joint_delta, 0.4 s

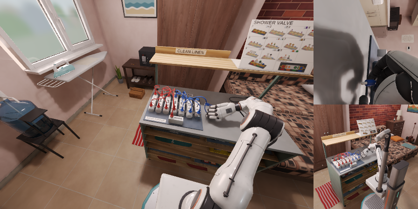R joints 29 59 58 6 124 128, 703 -114 873, 50 56 -66, -72 69 4, 11, tips 24 43 154, 25 90 157, 9 60 108, -14 57 94, -31 56 85. Torso joints 470. Base. Head 14 43. Camera 23 174 1541, 71 17 -69, 23 -97 0

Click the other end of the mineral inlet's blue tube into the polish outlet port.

R515508490469551438499t500500500i500498499m500501499l500500499 B500500500
